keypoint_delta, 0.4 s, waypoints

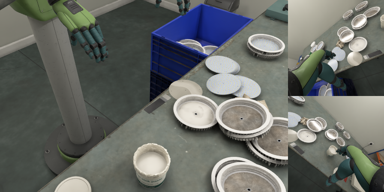R -154 362 578, 0 100 0, 83 0 -57, 96, tips 15 -12 123, 21 106 124, 4 106 125, -13 107 122, -28 104 102. L 102 396 920, 0 100 0, -83 0 57, 96, tips 15 12 123, 21 -106 124, 4 -106 125, -13 -107 122, -28 -104 102. Camera 718, 0 69 73, 100 0 0

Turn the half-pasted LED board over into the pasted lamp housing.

L512521487507499494488501510t500489501i500511501m500512500r500512500l500509504
